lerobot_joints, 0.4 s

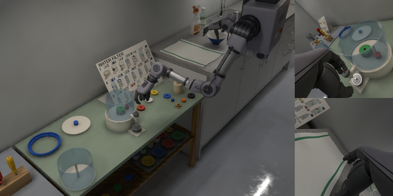R joints -5 15 133 0 -80 0, 443 -351 315, 19 -25 -95, 98 7 18, 96, tips 15 -12 123, 26 105 124, 5 106 125, -16 106 122, -40 102 103. L joints 11 20 90 -12 -84 58, 494 492 203, -4 2 -100, -50 -86 0, 41, tips 15 -19 124, 23 -75 125, 5 -75 125, -11 -40 66, -27 -38 59. Torso joints 561. Base. Camera -387 1679 1245, 48 -67 -57, -82 -56 -3
{"right_j1.pos": -5.2, "right_j2.pos": 15.1, "right_j3.pos": 133.1, "right_j4.pos": -0.1, "right_j5.pos": -79.9, "right_j6.pos": 0.2, "right_grip.pos": 100, "right_thumb_x.pos": 15.0, "right_thumb_y.pos": -12.1, "right_thumb_z.pos": 123.1, "right_index_x.pos": 25.9, "right_index_y.pos": 105.4, "right_index_z.pos": 124.4, "right_middle_x.pos": 5.0, "right_middle_y.pos": 106.3, "right_middle_z.pos": 125.3, "right_ring_x.pos": -16.1, "right_ring_y.pos": 106.2, "right_ring_z.pos": 121.7, "right_little_x.pos": -39.7, "right_little_y.pos": 102.0, "right_little_z.pos": 103.2, "left_j1.pos": 11.3, "left_j2.pos": 20.2, "left_j3.pos": 90.0, "left_j4.pos": -12.4, "left_j5.pos": -83.5, "left_j6.pos": 57.6, "left_grip.pos": 43, "left_thumb_x.pos": 15.3, "left_thumb_y.pos": -18.7, "left_thumb_z.pos": 124.2, "left_index_x.pos": 23.0, "left_index_y.pos": -75.2, "left_index_z.pos": 125.5, "left_middle_x.pos": 5.0, "left_middle_y.pos": -74.8, "left_middle_z.pos": 125.2, "left_ring_x.pos": -11.3, "left_ring_y.pos": -39.7, "left_ring_z.pos": 65.9, "left_little_x.pos": -27.0, "left_little_y.pos": -37.5, "left_little_z.pos": 59.2, "t1.pos": 560.8, "forward.pos": 0.0, "left.pos": 0.0, "turn_left.pos": 0.0}

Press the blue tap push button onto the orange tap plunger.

{"right_j1.pos": -5.2, "right_j2.pos": 15.1, "right_j3.pos": 133.1, "right_j4.pos": -0.1, "right_j5.pos": -79.8, "right_j6.pos": 0.3, "right_grip.pos": 100, "right_thumb_x.pos": 15.0, "right_thumb_y.pos": -12.0, "right_thumb_z.pos": 123.1, "right_index_x.pos": 25.9, "right_index_y.pos": 105.4, "right_index_z.pos": 124.4, "right_middle_x.pos": 5.0, "right_middle_y.pos": 106.3, "right_middle_z.pos": 125.3, "right_ring_x.pos": -16.1, "right_ring_y.pos": 106.2, "right_ring_z.pos": 121.8, "right_little_x.pos": -39.7, "right_little_y.pos": 102.0, "right_little_z.pos": 103.2, "left_j1.pos": 3.8, "left_j2.pos": 14.5, "left_j3.pos": 99.7, "left_j4.pos": -4.8, "left_j5.pos": -73.7, "left_j6.pos": 31.2, "left_grip.pos": 43, "left_thumb_x.pos": 15.9, "left_thumb_y.pos": -18.6, "left_thumb_z.pos": 124.2, "left_index_x.pos": 23.2, "left_index_y.pos": -75.5, "left_index_z.pos": 125.7, "left_middle_x.pos": 5.0, "left_middle_y.pos": -74.6, "left_middle_z.pos": 125.3, "left_ring_x.pos": -11.5, "left_ring_y.pos": -39.6, "left_ring_z.pos": 66.1, "left_little_x.pos": -27.4, "left_little_y.pos": -37.7, "left_little_z.pos": 59.0, "t1.pos": 560.8, "forward.pos": 0.0, "left.pos": 0.0, "turn_left.pos": 0.0}
